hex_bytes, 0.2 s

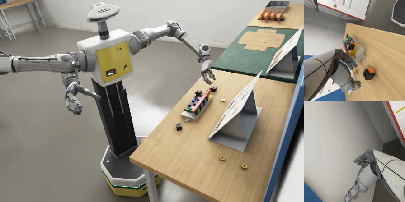R -321 508 761, 84 31 -45, -41 -17 -89, 104, tips 9 -10 133, 25 112 135, 7 113 135, -11 113 131. L 342 852 1401, 50 78 -38, 60 0 80, 45, tips 14 -20 134, 25 -82 136, 6 -82 135, -11 -44 71. Base. Camera 935, -6 57 82, 99 11 0

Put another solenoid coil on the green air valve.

80080080080080080000080080080080080080080080080080080080082F80085F8008008008FF800800800800800800800800800800800800800800800
